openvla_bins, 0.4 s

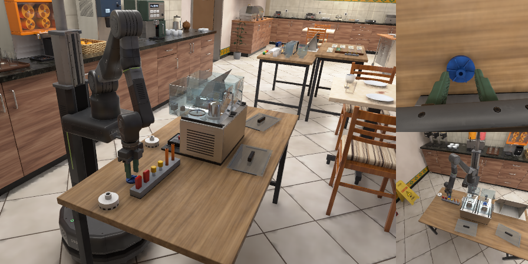R -273 167 1229, -4 91 42, 41 -37 83, 40. Base. Camera 714, 4 -91 -42

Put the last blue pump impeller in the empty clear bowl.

127 137 132 128 128 128 92 128 128 128
